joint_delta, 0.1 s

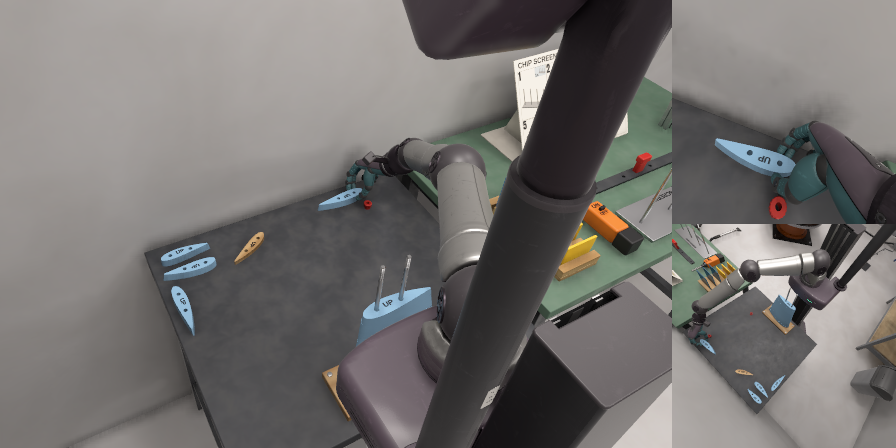R joints 34 98 19 26 29 37 -51, 736 -237 21, 2 34 -94, 100 -5 0, 29, tips 16 27 123, 23 71 125, 6 71 124, -10 40 64, -21 39 58. Torso joints 777. Base. Camera -217 403 1041, 60 -37 -71, -48 -88 4

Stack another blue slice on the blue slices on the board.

R498504499493499503503508t500494501i500502501m500502501r500500501l500500501
